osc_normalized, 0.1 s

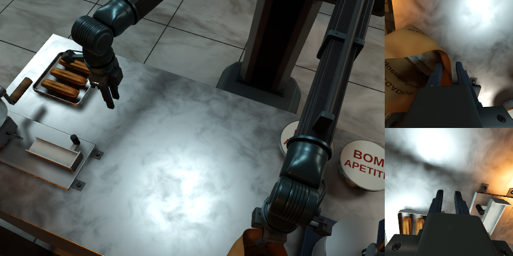R 720 -346 1022, 0 0 -100, 100 7 0, 22. L 913 129 1021, 0 0 -100, -98 -21 0, 27. Camera 1128 27 1775, -47 -16 -87, -37 93 3

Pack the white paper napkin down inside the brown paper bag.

[0.000, 0.000, 0.000, 0.000, 0.000, 0.000, 0.45, 0.000, 0.000, 0.000, 0.000, 0.000, 0.000, 0.40]
